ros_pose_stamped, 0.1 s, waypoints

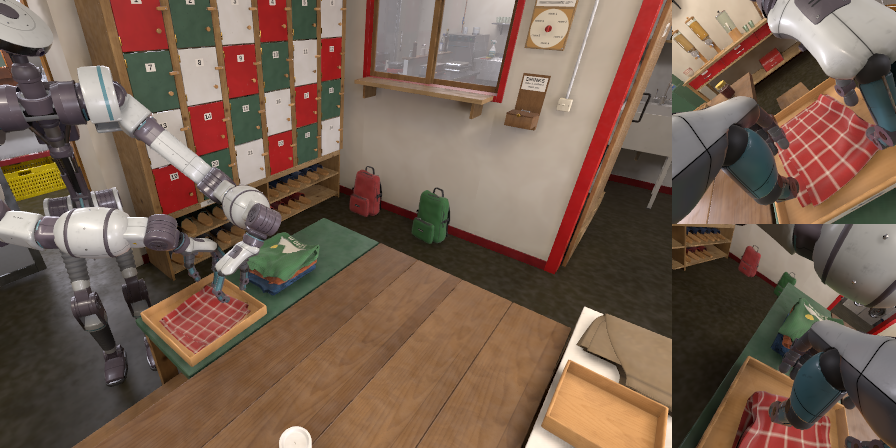R 581 372 109, -1 2 -100, -33 94 2, 48, tips 21 24 153, 30 92 155, 6 91 155. L 716 426 110, 1 -5 -100, -33 94 -5, 48, tips 21 -24 153, 30 -92 155, 6 -92 154. Base. Camera 1681 267 902, -76 41 -51, 47 88 2
right_pose: {position: {x: 0.5810, y: 0.3716, z: 0.1095}, orientation: {x: 0.167, y: -0.986, z: -0.010, w: 0.003}}
right_gripper: {position: 0.0476}
right_thumb: {thumb_x: 0.0214, thumb_y: 0.0237, thumb_z: 0.1532}
right_index: {index_x: 0.0298, index_y: 0.0919, index_z: 0.1548}
right_middle: {middle_x: 0.0057, middle_y: 0.0914, middle_z: 0.1549}
left_pose: {position: {x: 0.7161, y: 0.4264, z: 0.1101}, orientation: {x: -0.169, y: 0.985, z: -0.025, w: 0.001}}
left_gripper: {position: 0.0478}
left_thumb: {thumb_x: 0.0214, thumb_y: -0.0238, thumb_z: 0.1534}
left_index: {index_x: 0.0302, index_y: -0.0918, index_z: 0.1547}
left_middle: {middle_x: 0.0055, middle_y: -0.0921, middle_z: 0.1541}
base: {forward: 0.0000, left: 0.0000, turn_left: 0.000}

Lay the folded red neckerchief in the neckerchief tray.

right_pose: {position: {x: 0.5825, y: 0.3691, z: 0.1155}, orientation: {x: 0.167, y: -0.986, z: -0.009, w: 0.003}}
right_gripper: {position: 0.0489}
right_thumb: {thumb_x: 0.0214, thumb_y: 0.0236, thumb_z: 0.1532}
right_index: {index_x: 0.0299, index_y: 0.0917, index_z: 0.1548}
right_middle: {middle_x: 0.0057, middle_y: 0.0923, middle_z: 0.1550}
left_pose: {position: {x: 0.7171, y: 0.4233, z: 0.1174}, orientation: {x: -0.169, y: 0.985, z: -0.027, w: 0.001}}
left_gripper: {position: 0.0485}
left_thumb: {thumb_x: 0.0214, thumb_y: -0.0236, thumb_z: 0.1535}
left_index: {index_x: 0.0300, index_y: -0.0917, index_z: 0.1549}
left_middle: {middle_x: 0.0054, middle_y: -0.0928, middle_z: 0.1542}
base: {forward: -0.0001, left: -0.0004, turn_left: 0.000}
